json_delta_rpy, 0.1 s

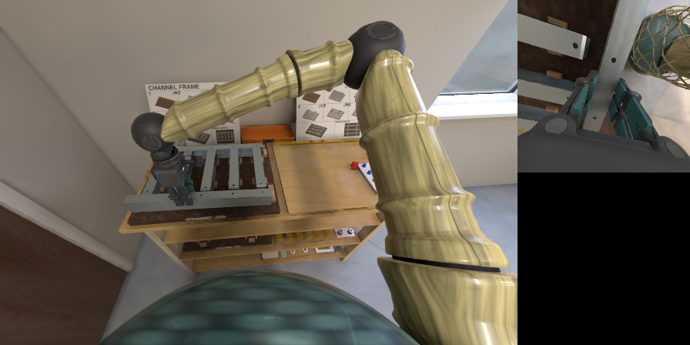R 459 234 109, -2 1 -100, -100 -9 2, 29. Base. Head 0 46. Camera 131 0 554, 70 0 -72, 0 -100 0

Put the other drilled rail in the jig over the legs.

{"arm": {"position": {"x": 0.0, "y": -0.3, "z": -7.6}, "rotation": {"roll": -1.0, "pitch": 0.5, "yaw": 0.5}, "grip": 0.00}}
